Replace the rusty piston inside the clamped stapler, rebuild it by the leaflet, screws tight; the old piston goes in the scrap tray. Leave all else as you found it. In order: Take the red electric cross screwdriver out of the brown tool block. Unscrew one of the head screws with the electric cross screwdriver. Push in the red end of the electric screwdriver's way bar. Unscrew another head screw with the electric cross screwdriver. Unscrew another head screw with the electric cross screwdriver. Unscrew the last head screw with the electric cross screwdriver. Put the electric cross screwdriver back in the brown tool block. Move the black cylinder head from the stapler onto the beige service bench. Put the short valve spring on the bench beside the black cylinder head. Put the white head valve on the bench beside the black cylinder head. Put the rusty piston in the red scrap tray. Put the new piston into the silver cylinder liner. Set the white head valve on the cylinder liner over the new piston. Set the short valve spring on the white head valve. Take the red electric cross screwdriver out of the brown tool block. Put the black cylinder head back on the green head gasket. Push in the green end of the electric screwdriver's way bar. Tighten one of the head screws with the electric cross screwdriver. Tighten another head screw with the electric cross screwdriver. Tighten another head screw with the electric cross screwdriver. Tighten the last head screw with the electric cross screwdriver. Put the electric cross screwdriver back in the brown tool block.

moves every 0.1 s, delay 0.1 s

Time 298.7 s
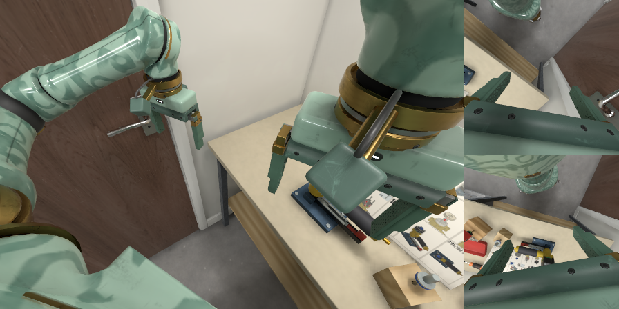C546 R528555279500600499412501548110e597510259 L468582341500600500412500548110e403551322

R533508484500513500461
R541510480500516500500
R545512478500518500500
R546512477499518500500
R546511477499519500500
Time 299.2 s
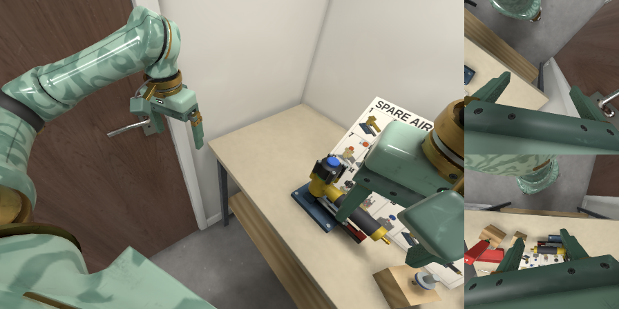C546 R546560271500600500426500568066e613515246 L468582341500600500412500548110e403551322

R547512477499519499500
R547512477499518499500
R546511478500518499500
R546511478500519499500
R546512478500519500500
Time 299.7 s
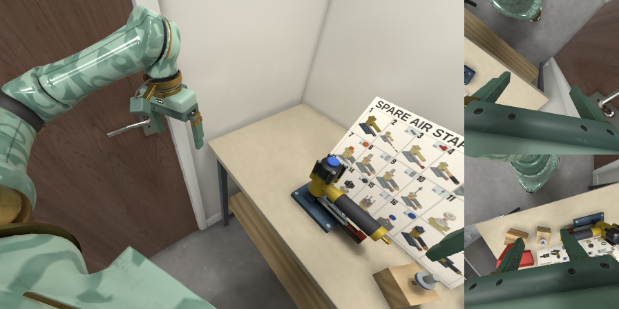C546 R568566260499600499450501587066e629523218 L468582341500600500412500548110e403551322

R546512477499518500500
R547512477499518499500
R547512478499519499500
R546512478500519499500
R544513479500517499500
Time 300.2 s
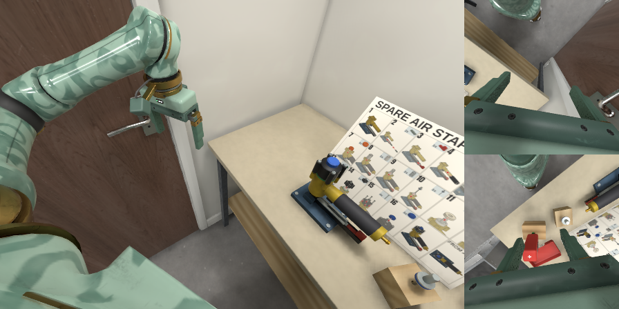C546 R595573247499600499486501599066e631532186 L468582341500600500412500548110e403551322

R540515481499516499500
R531516485499512499500
R520515490500508499500
R510509496
hold
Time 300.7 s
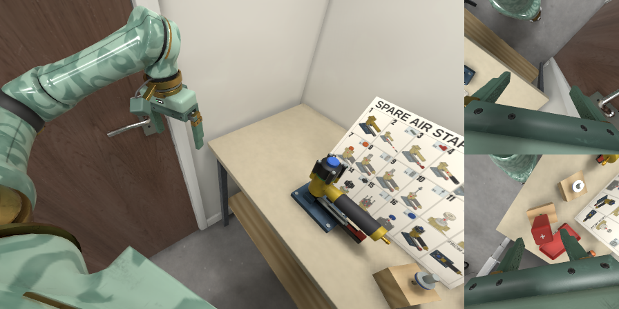C546 R612580239499600499510501600066e625537169 L468582341500600500412500548110e403551322

hold
hold
hold
R501508499500498500500
R502518500500496500500
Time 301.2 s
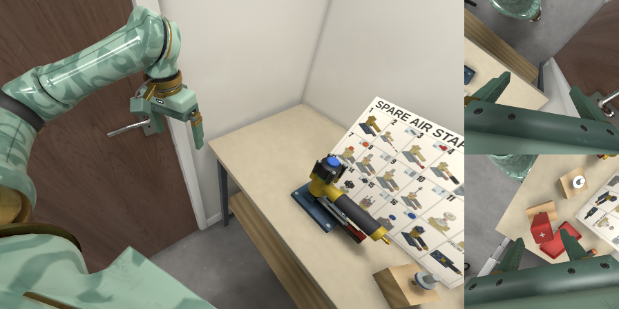C546 R613582239499600499512501599066e625538169 L468582341500600500412500548110e403551322

R502527499
R501532499500498500500
R500535499
R500534500
R500528500
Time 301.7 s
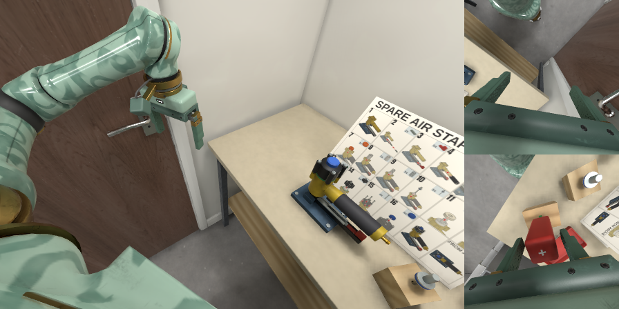C546 R614598238499600499507501600066e625539168 L468582341500600500412500548110e403551322

R500521500
R500511499
hold
hold
R499499500500500500460
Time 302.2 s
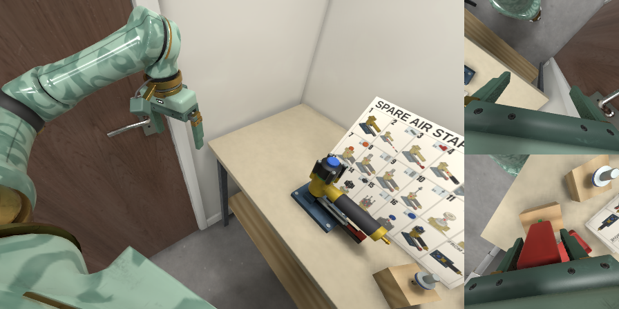C546 R614606238499600499507501600066e625540168 L468582341500600500412500548110e403551322

R500500500500500500460
R500500500500500500460
R500500499500500500490
R500500499500500500490
R500500499499500500490
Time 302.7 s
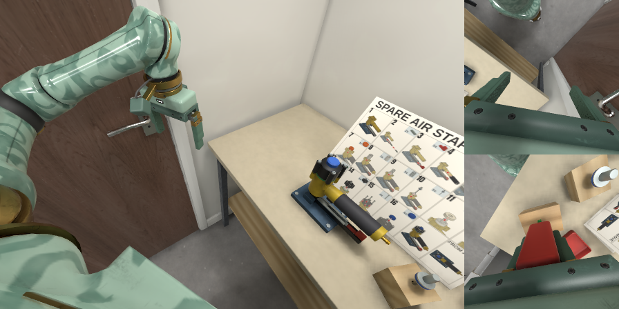C546 R614606238499600499507501600042e625540168 L468582341500600500412500548110e403551322

hold
hold
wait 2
R500489499
R500478499
R499469501
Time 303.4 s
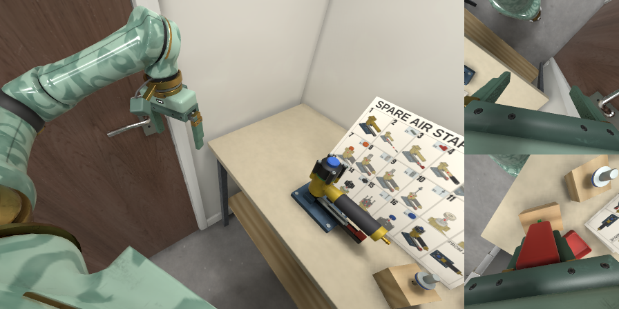C546 R614606238499600499507501600042e625540168 L468582341500600500412500548110e403551322

R499465501
R499463501501501500500
R497464504501503500500
R490466516500510500500
R483468529499519500500 L501499499501500500460
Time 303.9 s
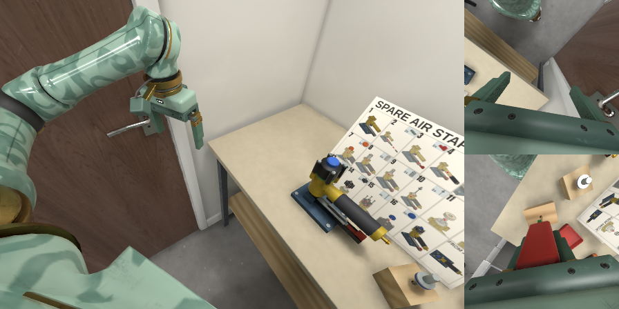C546 R613587239499600499509501600042e625538169 L468581341500600500412500548110e403551322

R478472538500524500500e514485549 L511498497504500498460e504498503
R476475541500527500500 L524496492507500495460e510499507
R475477541500528500500 L538493485512500493500
R475479542501529500500 L548491482516500491500
R475480543501529499500 L552490481517500490460
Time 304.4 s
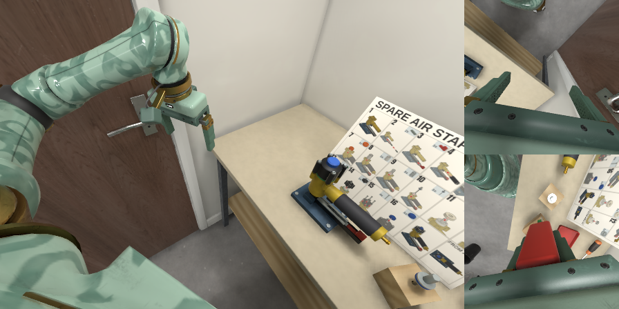C546 R602573258499600498551502586042e632531194 L478580338505599512412499547096e408551325

R474480542500528500500 L553490480517501489460e546505519
R474480543501528500500 L553489480517501489460e553502518
R474482544501529500500 L553489480517500489463e556491516
R474484544501530500500 L553488479517500490500e557476514
R474485544501530499500 L553488479517501490500e560468509
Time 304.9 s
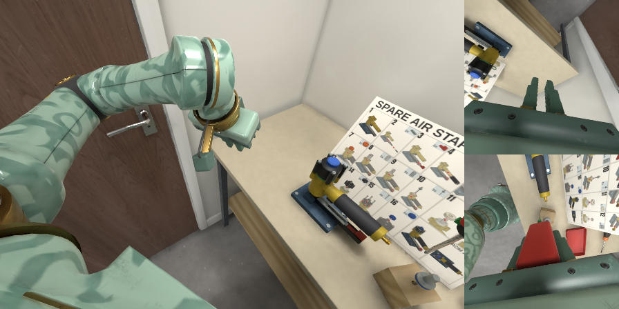C546 R589562281500600498587501548042e627525224 L506575328522588542412499547000e433550335

R474486544501530499500 L553488479517501490500e563461502
R473487545501530500500 L552488479517500490500e566458494
R473487545501530500500 L552487479517500490500e566454485
R474488545501530499500 L553487480517501490500e564460477
R474490544501530499500 L551487485516501490500e556469473
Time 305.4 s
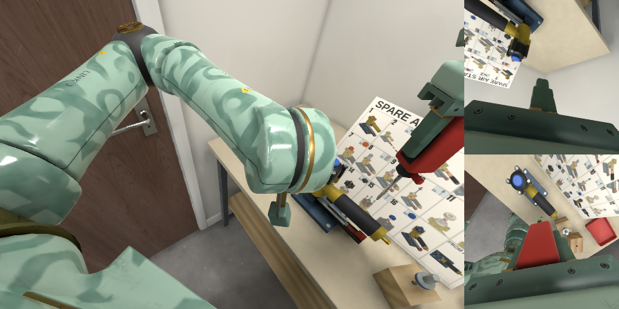C546 R574556305499600498600500494042e613521249 L534569317535565567412499547000e467529334

R476493541501528499500 L547489491514500491500e545482476
R482499532502522499500 L537492501509500494500e527497485
R488504522502514500500 L526495509505501497500e511510496
R495503511501507500500 L513497508503501498500
R498501503 L504499503
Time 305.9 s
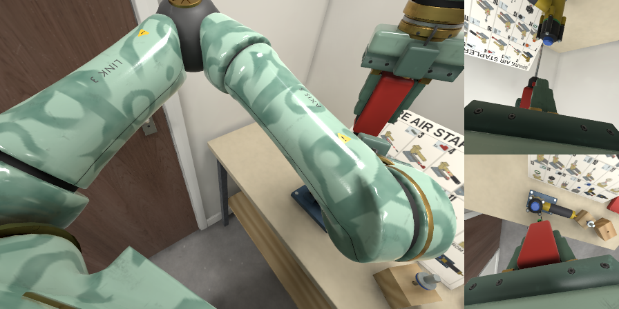C546 R563553323500600499588500453042e596520263 L556563315543544579412500548000e487521324

R500499500
hold
hold
hold
R500498499 L502499505
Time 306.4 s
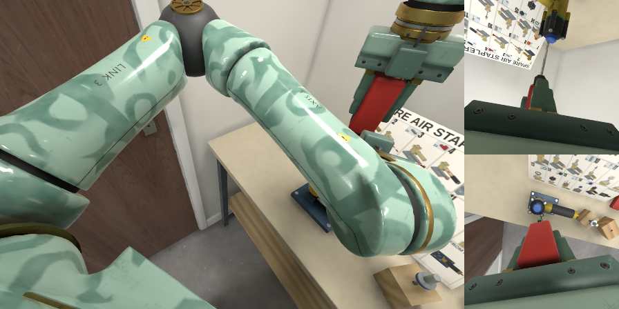C546 R563554324500600499587499451042e595520264 L557563316543543579412500548000e487522325

L505499510
L506500512
L505500510
L504499507
L503499505500499500500
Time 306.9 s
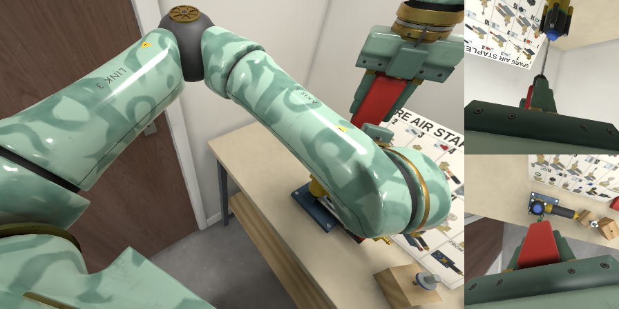C546 R563554325500600499587500451042e595520264 L560563320543543579412500548000e485525326

hold
L499499498500500500500
L495499492
L493500487
L495499490
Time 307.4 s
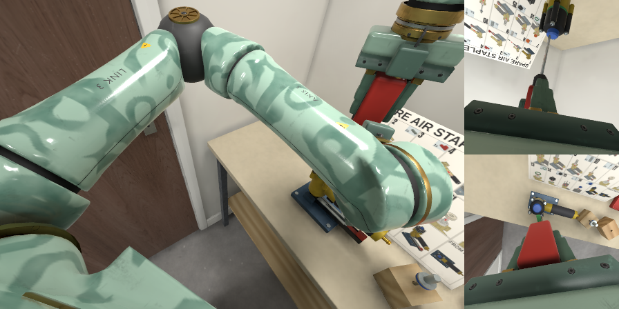C546 R563554324500600499587499451042e595520264 L560563321543543579412500548000e485525326

L498499496
hold
hold
L491500491497500502500
L481501482493500504540
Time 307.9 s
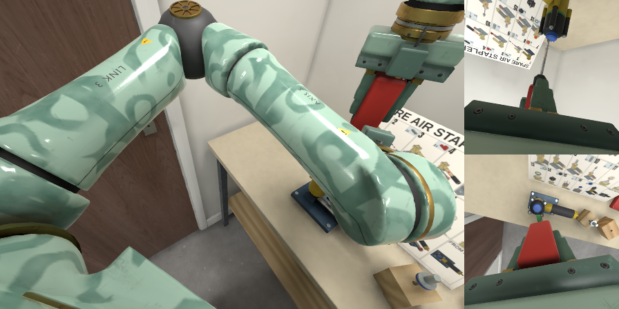C546 R563554324500600499587499451042e595520264 L558563318543543579412500548000e486523325

L470503482486500508540
R499499499 L461505486478500513540e470495514
R498502498 L457505490473500515532e463503517
R497506496 L458505492472500516500
R499510496 L459506493471500516500
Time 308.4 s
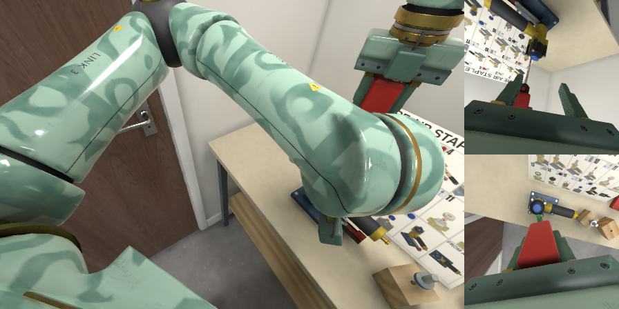C546 R563555324500600499587499451042e596521264 L543566311534571562412500548072e476521330

R500508498 L460503493472499516500
R499509499 L460502492472500516500e465507508
R499509499 L461501492473500515500e466509507
R500509499 L467501494477500513500e474507504
R500510499 L474501495482500511500
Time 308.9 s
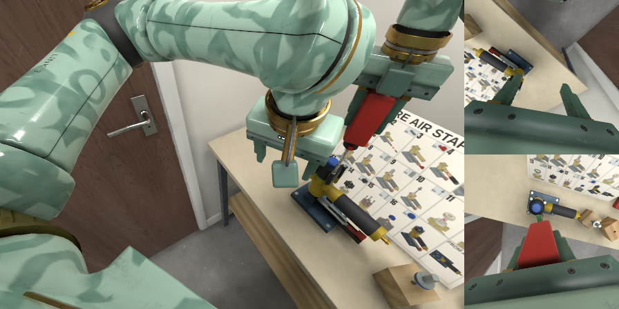C546 R563560324500600499587500451042e598525264 L522568307509598517412500548072e456524335

R500510499 L486500497490500506500
L496499500
hold
hold
hold
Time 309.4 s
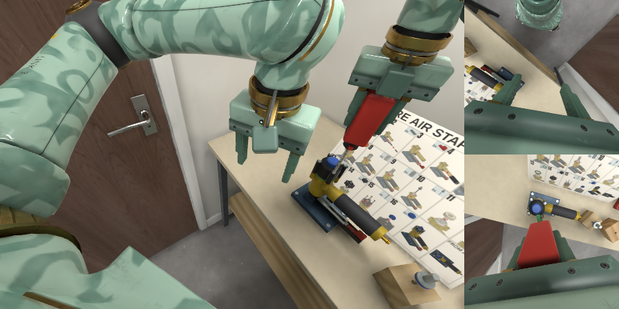C546 R563560324501600501587500451042e598525264 L515568306500600501412500548072e451525336

hold
hold
L501500502
hold
R500511500
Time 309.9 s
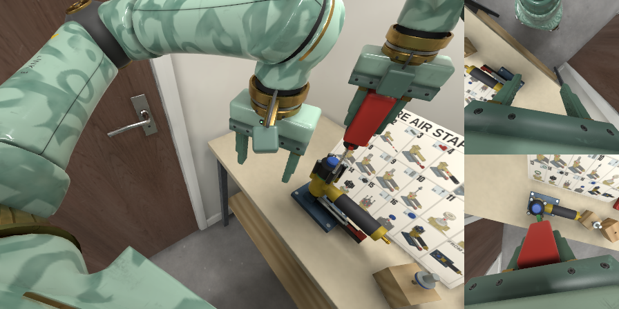C545 R563560324501600501587500451042e598525264 L515567306500600501412500548072e451525336

hold
hold
hold
hold
hold
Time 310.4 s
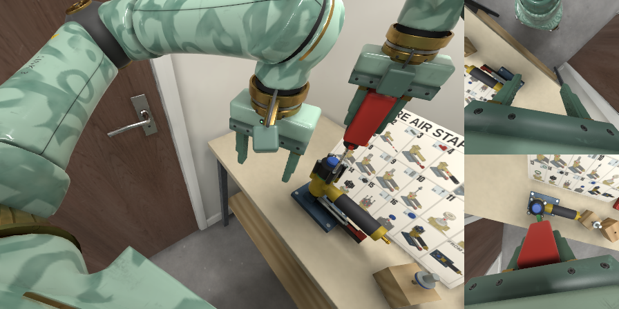C545 R563560324501600500587500451042e598525264 L515568306500600501412500548072e451525336

hold
hold
hold
hold
hold
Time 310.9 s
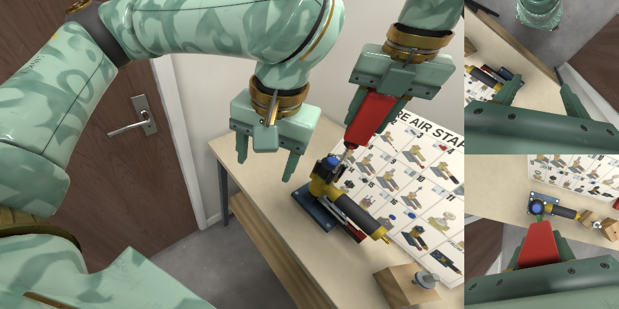C545 R563559324501600500587500451042e598525264 L515567306500600501412500548072e451525336

hold
hold
hold
hold
hold
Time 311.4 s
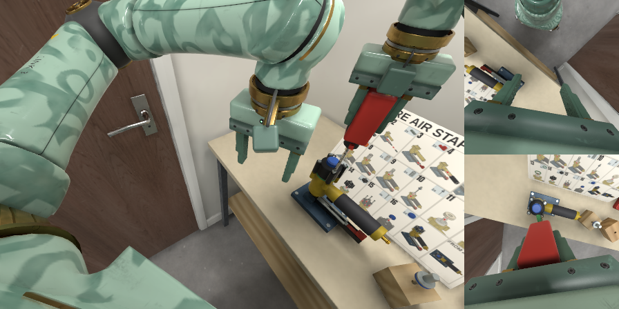C545 R563559324501600501587500451042e598525264 L515567306500600501412500548072e451525336

hold
hold
hold
hold
hold
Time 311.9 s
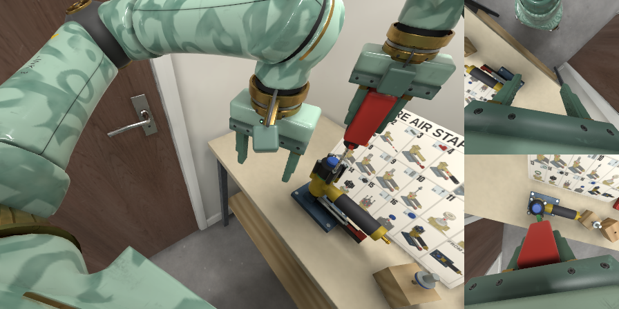C545 R563559324501600501587500451042e598525264 L515567306500600501412500548072e451525336

hold
hold
hold
R500503500
R500494500
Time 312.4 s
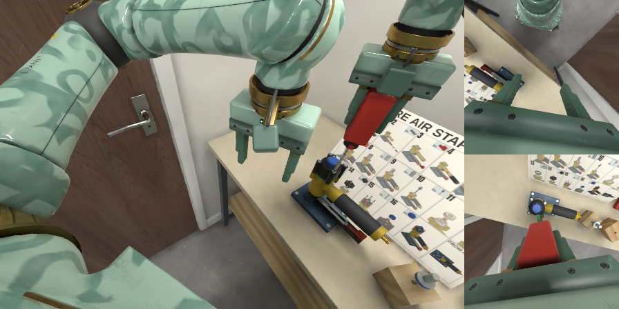C545 R563559324501600501587500451042e598525264 L515567306500600501412500548072e451525336

R499488502
R496485504
R491489511 L499499498
R487494518
R487499520
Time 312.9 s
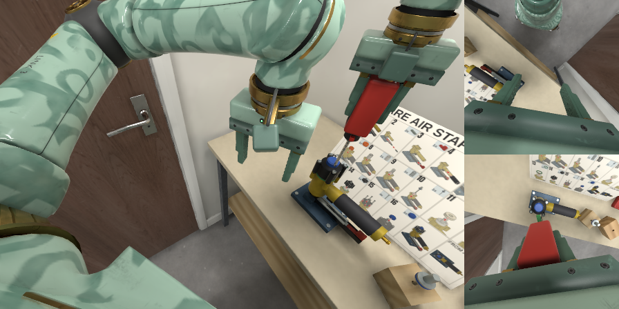C546 R561555326500600498587499451042e593520266 L515567306500600501412500548072e450524336

R490503516
R495507508
R498509502
R500510499
R500510499
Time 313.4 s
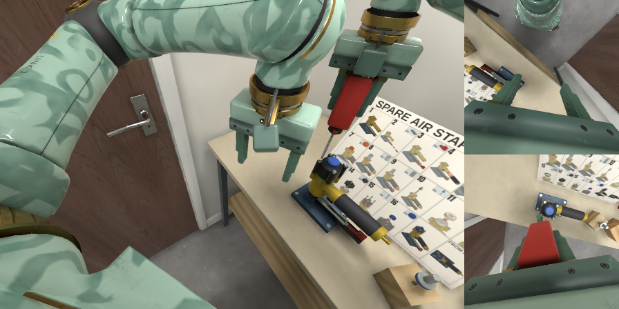C546 R557558333500600499587499451042e585521270 L515567306500600501412500548072e450524336

R500507499
R499505499
hold
hold
R500504499
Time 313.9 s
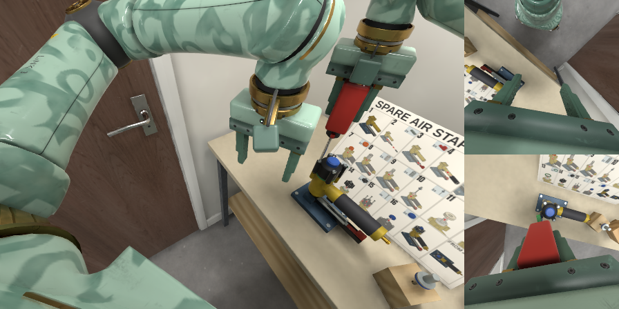C546 R557560333501600500587499451042e586523270 L515567306500600501412500548072e450524336

hold
hold
hold
R499506499
R500507499
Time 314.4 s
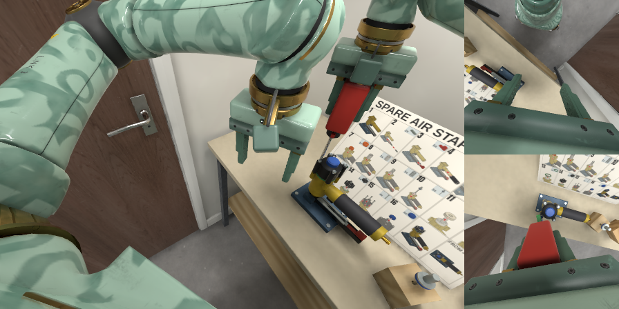C546 R557560333500600500587500451042e587523270 L515567306500600501412500548072e450524336

hold
hold
hold
hold
hold
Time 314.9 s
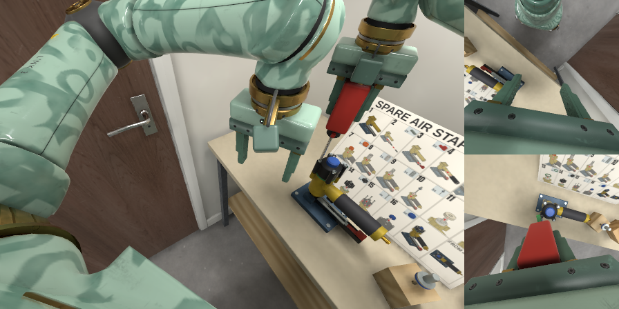C546 R557560333500600500587500451042e587523270 L515567306500600501412500548072e451524336

hold
hold
hold
hold
hold
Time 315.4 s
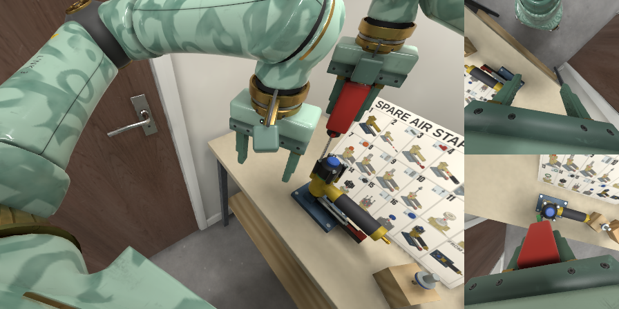C546 R557560333500600500587500451042e587523270 L515567306500600501412500548072e451524336

hold
hold
hold
R500510500
hold
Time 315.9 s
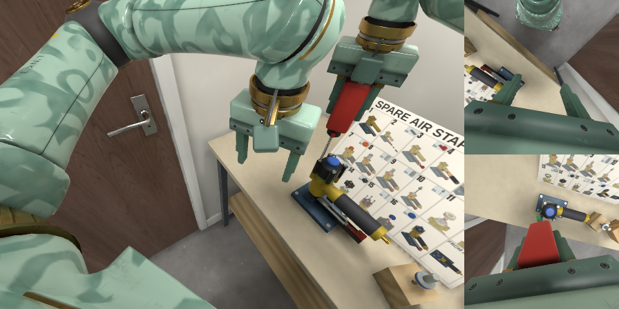C546 R557559333500600500587500450042e587523270 L515567306500600501412500548072e451524336

hold
hold
hold
hold
hold
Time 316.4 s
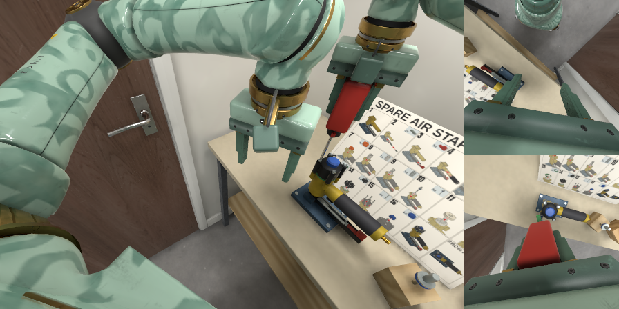C546 R557559333500600500587500451042e587523270 L515567306500600501412500548072e451524336

hold
hold
hold
hold
R500501500
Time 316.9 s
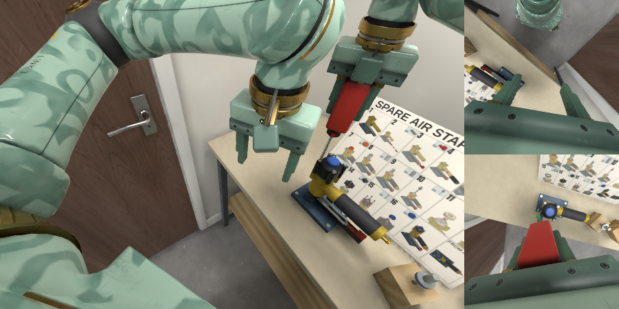C546 R557559333500600500587500451042e587523270 L515567306500600501412500548072e451524336

R500493500
R502488501
R504485502
R512489506
R519494511
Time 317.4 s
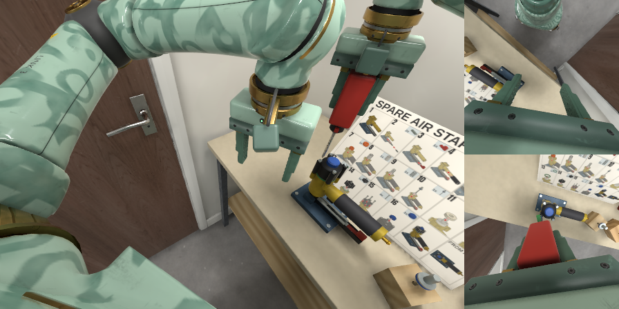C546 R558556333500600498587499451042e585519270 L515567306500600501412500548072e450524336

R520499512
R516503509
R508506504
R502509501
R500510500
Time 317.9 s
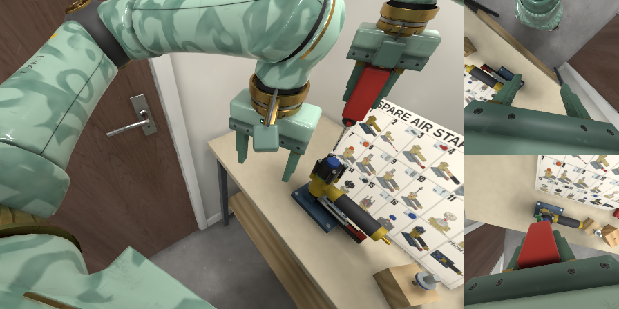C546 R566557338500600498587499451042e582519271 L515567306500600501412500548072e450524336

R499510499
R499507499
R500506498
hold
hold
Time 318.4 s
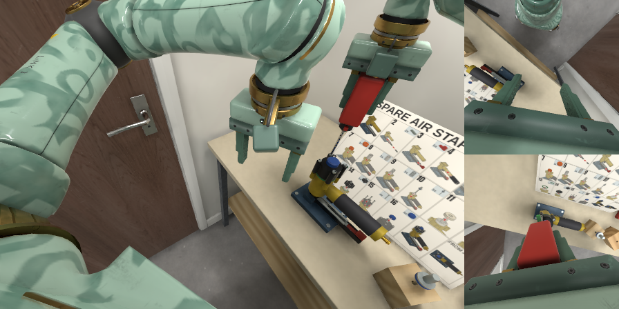C546 R566560339500600500587499451042e584521271 L515567306500600501412500548072e450524336

hold
hold
R499507499
hold
R500508500
